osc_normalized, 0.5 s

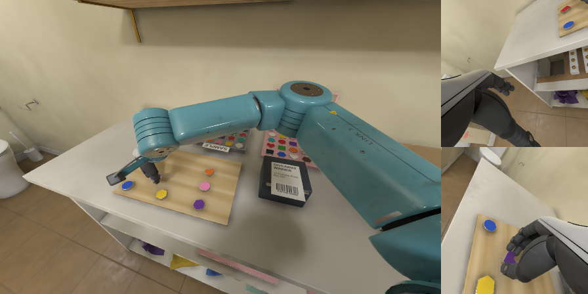R 557 28 49, 2 1 -100, 94 33 3, 23, tips 15 28 124, 24 65 125, 7 67 125. L 418 363 84, 0 0 -100, -100 0 0, 96, tips 15 12 123, 21 -106 124, 4 -106 125. Base. Head -24 38. Camera 216 -35 381, 72 -32 -62, -41 -91 0

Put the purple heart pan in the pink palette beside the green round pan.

[0.079, -0.729, 0.012, 0.002, 0.005, -0.087, 0.83, 0.000, 0.000, 0.000, 0.000, 0.000, 0.000, 0.000, 0.000, 0.000, 0.000, 0.000, 0.000, 0.000, 0.000, 0.000, -1.00, 0.000, 0.000, 0.000, 0.000, 0.000, 0.000, 0.000, 0.000, 0.000, 0.000, 0.000, 0.000, 0.000, 0.000]
